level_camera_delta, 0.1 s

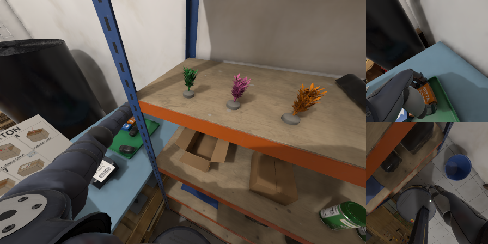R 376 590 -157, -83 47 29, 47 88 -8, 30, tips 56 104 74, 27 144 97, 4 153 102, -18 145 97, -40 122 85. L -356 597 677, 7 99 15, 91 0 -41, 45, tips 16 -15 124, 21 -75 125, 4 -75 125, -13 -74 122, -27 -73 109. Base. Head 17 43. Camera 1401, 0 68 73, 100 0 0

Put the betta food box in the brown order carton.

R500500500500500500499t500500501m500500500l500500500 L500500500500500500484t500477496i500513498m500508499r500504499l500500500 B500500500 E500500
